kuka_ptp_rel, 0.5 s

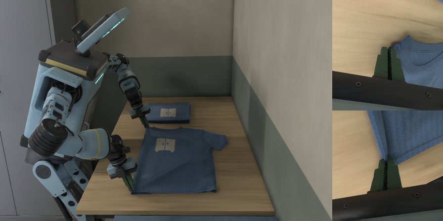R joints 85 84 -105 139 35 -59 -17, 320 -349 28, 34 -1 -94, 94 -3 34, 3. L joints 90 75 -110 141 33 -66 -9, 326 298 33, 35 -1 -94, 94 -1 35, 3. Torso joints 457. Base. Camera 529 -1630 831, -4 94 -34, 100 3 -3

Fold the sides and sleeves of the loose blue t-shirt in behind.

R: PTP_REL {A1 -0.97, A2 0.36, A3 -0.53, A4 0.27, A5 -1.65, A6 0.52, A7 0.77}
R: GRIP(1.4)
L: PTP_REL {A1 -1.10, A2 0.30, A3 -0.51, A4 0.49, A5 -1.80, A6 0.10, A7 0.83}
L: GRIP(1.7)
